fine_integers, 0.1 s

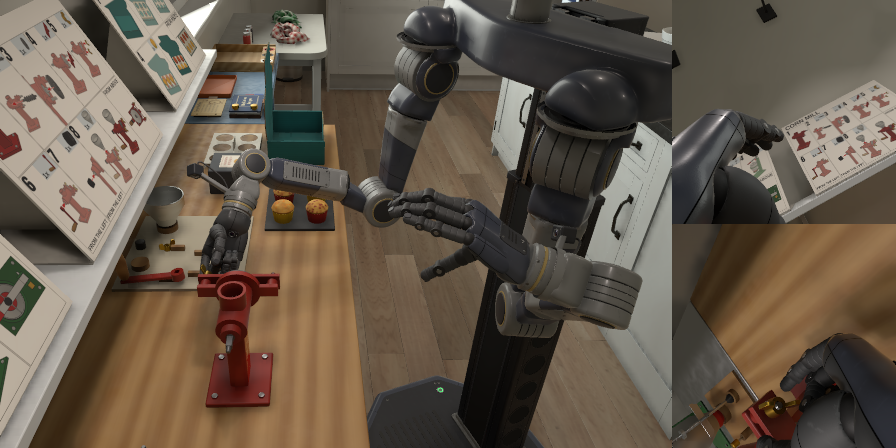R 569 -72 169, 34 94 -2, 38 -16 -91, 28, tips 15 17 124, 15 77 126, 6 43 71, -10 40 63, -22 40 56. L 343 233 382, 71 -58 -40, -34 21 -92, 96, tips 15 12 123, 21 -106 124, 4 -106 125, -13 -107 122, -28 -104 102. Base. Camera 670 742 781, -33 -78 -54, -93 37 2
56885,-7157,16855,-16258,-697,-5969,2755,1516,1733,12421,1488,7718,12551,644,4257,7140,-979,4014,6261,-2184,3954,5578,34279,23332,38155,-10468,20600,-13937,9600,1503,1199,12309,2109,-10568,12423,401,-10622,12529,-1253,-10689,12155,-2813,-10438,10221,0,0,0

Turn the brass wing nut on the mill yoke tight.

56750,-7289,17102,-16168,-746,-6042,2902,1550,1680,12403,1532,7769,12547,645,4310,7422,-979,4014,6461,-2143,3954,5766,34286,23336,38150,-10461,20604,-13926,9600,1501,1196,12309,2112,-10564,12424,401,-10618,12530,-1257,-10691,12154,-2817,-10435,10223,-1,-2,0
